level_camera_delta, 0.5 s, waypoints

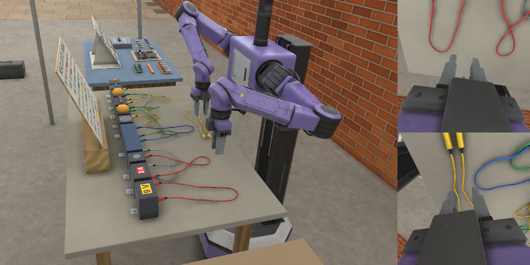R 43 684 1467, 0 100 0, -95 0 -31, 33. L 96 621 1046, -1 100 -1, -30 0 95, 30. Base. Camera 1569, 2 47 88, 100 -5 0

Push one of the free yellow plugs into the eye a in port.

R524503394500497499497 L500501499500500500500 B500500500
